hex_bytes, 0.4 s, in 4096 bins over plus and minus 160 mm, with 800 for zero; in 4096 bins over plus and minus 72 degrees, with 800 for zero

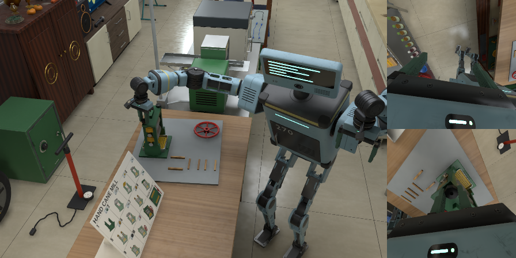R -294 1128 1526, 0 100 0, -84 0 55, 29. L 551 897 988, 0 100 0, -76 0 65, 110. Base. Camera 1390, -2 62 79, 100 3 0

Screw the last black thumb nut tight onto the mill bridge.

8008008008008007FD9A5800800800800800800000800800800
